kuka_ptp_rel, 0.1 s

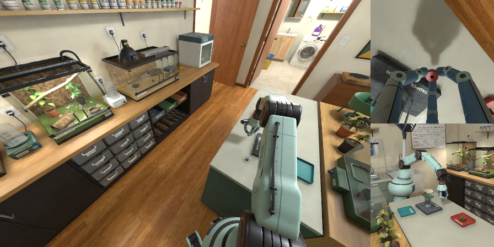R joints 49 59 57 6 59 -3, 415 -502 62, -1 0 -100, 65 -76 -1, 19, tips 0 -18 145, 15 8 146, -15 9 146. Torso joints 283. Base. Camera 48 176 739, 66 -29 -69, -41 -91 0

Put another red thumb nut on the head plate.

PTP_REL {A1 0.98, A2 -1.28, A3 -0.22, A4 -0.04, A5 1.48, A6 -9.48}
GRIP(4.8)
